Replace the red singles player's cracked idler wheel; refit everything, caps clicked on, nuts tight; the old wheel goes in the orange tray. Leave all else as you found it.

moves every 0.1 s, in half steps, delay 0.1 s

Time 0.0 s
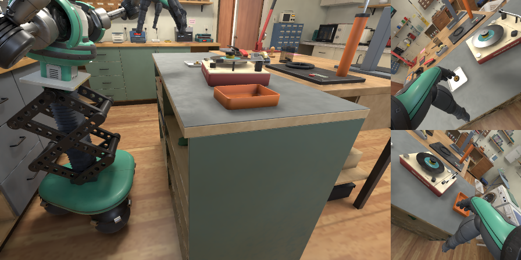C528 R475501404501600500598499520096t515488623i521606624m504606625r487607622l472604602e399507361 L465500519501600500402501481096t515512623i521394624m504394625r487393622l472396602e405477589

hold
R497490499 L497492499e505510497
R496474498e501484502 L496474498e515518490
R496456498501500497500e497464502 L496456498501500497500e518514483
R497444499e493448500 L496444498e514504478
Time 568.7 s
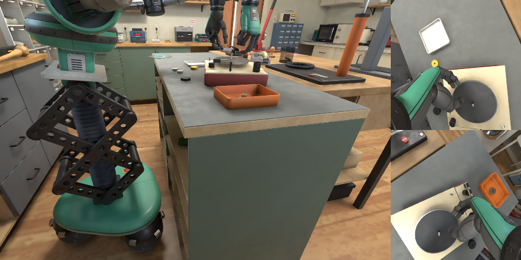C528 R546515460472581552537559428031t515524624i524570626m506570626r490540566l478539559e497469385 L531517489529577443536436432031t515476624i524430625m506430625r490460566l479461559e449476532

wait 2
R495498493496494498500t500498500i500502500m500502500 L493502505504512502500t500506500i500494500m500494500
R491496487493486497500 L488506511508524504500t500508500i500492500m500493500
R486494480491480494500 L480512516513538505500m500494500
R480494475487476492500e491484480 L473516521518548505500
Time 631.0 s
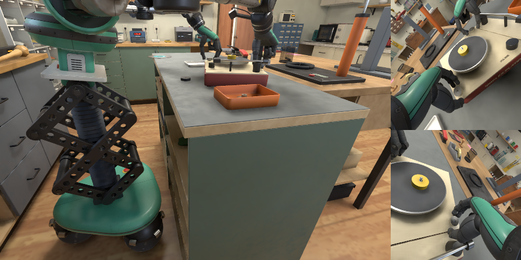C528 R561531450500600499552501585036t515521624i524572625m506572625r490540564l478540558e491482368 L517532497500600500400500509035t515479624i524428625m506428625r490460564l479460557e430481559

R500500500500402500500l500500501e528510566 L502498499502400499500r500500502
R500498500500396500500 L500498500502396499500
R498498501502416499500 L500498500503416501500e548494438
R497500502502456499500l501499501 L498500501501456502500l501501501
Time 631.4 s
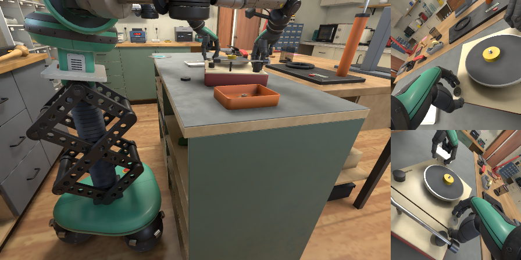C528 R561531450500600500483500599035t515522624i524572626m506572625r490540566l478540559e496485381 L518531497501600499418501443035t515479624i524428625m506428625r490460566l478460559e439480550

L498500501501486502500
hold
R500498500500500500500
hold
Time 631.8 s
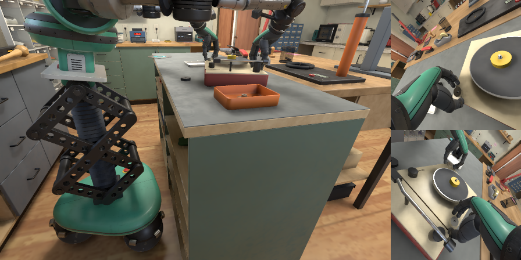C528 R561531450500600500473500596035t515522624i524572626m506572625r490540566l479539560e498486387 L518531497501600500425500433035t515479624i524428625m506428625r490460566l479461560e443479545

hold
hold
Rt500504500i500494500m500495500 Lt500495500i500505500m500505500
R499498498500502500500
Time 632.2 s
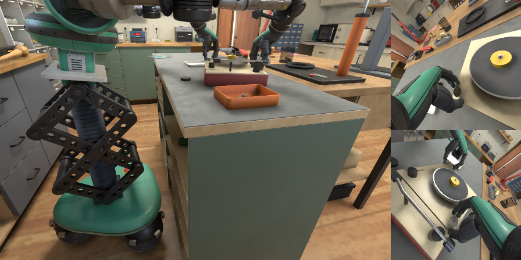C528 R561531450500600501473499596035t515522624i524572626m506572625r490540566l479539560e498486388 L518532497500600500425500434035t515478624i524428625m506429625r490460566l479461560e443479545

Rt500504500i500494500m500495500 L499498498500502500500t500495500i500506500m500505500
R500500500t500503500i500494500m500495500 Lt500496500i500506500m500505500
R498500501500502500500t500503500i500494500m500495500 L500500500500502500500t500496500i500506500m500505500
Rt500503500i500496500m500495500 Lt500496500i500506500m500505500
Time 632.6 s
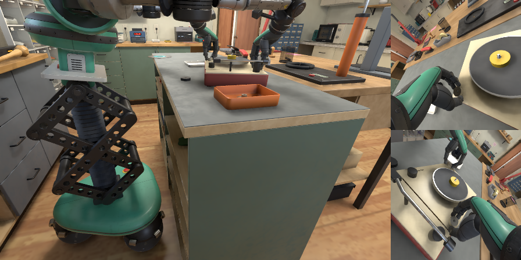C528 R561531450500600501474499596023t515527624i524564626m506565625r490540566l479539560e498486387 L518532497500600500425500434022t515472624i524436626m506435626r490460566l479461560e442479545

R500500500t500499500i499500499m500495500 L498500501500502500500t500501500i500506500m500500499
R500500500500508500500t501505499i499495499m500498499l500500499 L498500501500510500500t500490497i499505498m500505497r500500499l500500499
R502500499498544501500t501516496i498490497m500494497r500500498l500500498 L500500500498544501500t501479493i498509496m499510495r500500497l500500497
R501500497497582499500t502521494i498488497m500493496r500500497l501500497e472490413 L499500498498580501500t502471489i497513494m499514494l501500497e458500555
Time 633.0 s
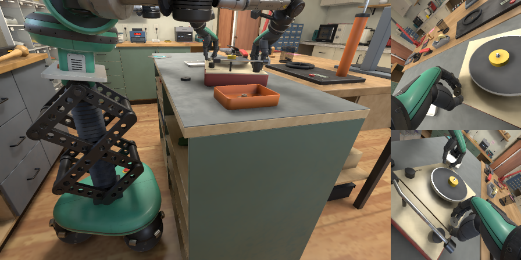C528 R561531450500600500486500599019t515527624i524562626m506562625r490540565l479539559e497486383 L518532497500600500417500445018t516471624i524439625m506437624r490460565l479461559e441479548

R498500497499600498500t502521493i498488496m500492496r500500497 L498500501500598500500m499512495r500500497
R499500498502600499500t503524492i498486495m499490496r500500497l501500497 L498500501500602500500m500512495r500500497l501499497
R499500498502596499500t504525491i497484494m499488495r500500497 L499500503498598501500
R497500499500594500500r500500497l500500498 L499500503497594499500m500513495r500500497l500500498e470502528
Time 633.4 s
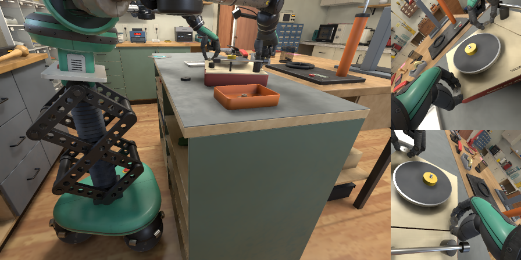C528 R561531450500600500546500589017t513529624i525562626m506561625r490540562l480539556e492483370 L517532497499600501400499503017t516470624i524439625m506437624r490460562l479461555e433480557

R497500499500592500500t505526490r500500497l500500498 L499500503497592499500r500500497l500500498
R498502501500592500500l500500498 L499498503499592498500
R498502501497594499500r500501497l500501498 L501498502497594499500
R498502501497600499500 L501500502498600501500t500474490i498514495r500499498l500499498
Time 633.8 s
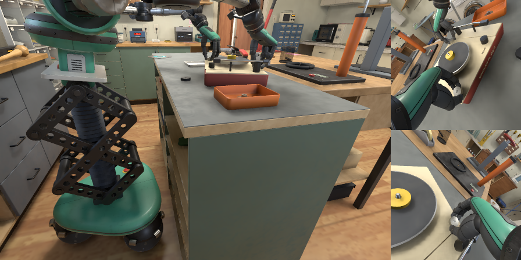C528 R561531450500600501591500541017t513530624i524562626m505561625r491540559l479539553e490480367 L517532497500600501423499564017t517470624i524439625m506437625r490460559l479460553e430483560

R500502500497606499500 L501498502498606501500e547524451
R500500500498610501500r499501499l500501499 L501498502497610499500
R500500500497610502500 L502498499497612499500r499499499l500499499
R500500500496582501500e520492576 L502498499498582501500
